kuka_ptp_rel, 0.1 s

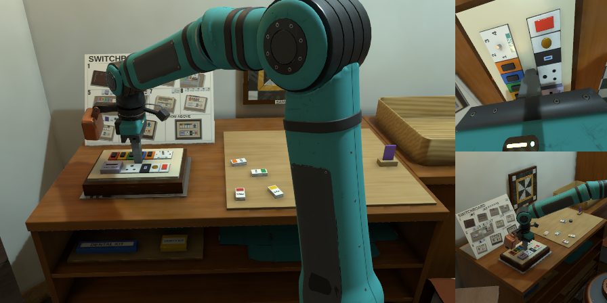R joints -50 7 104 0 69 -49, 482 496 841, 0 0 -100, -99 -15 0, 0. Camera -379 145 1318, 88 11 -46, 12 -99 -1

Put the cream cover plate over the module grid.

PTP_REL {A1 0.08, A2 -0.59, A3 -0.45, A4 0.00, A5 1.01, A6 -0.07}
GRIP(0.2)
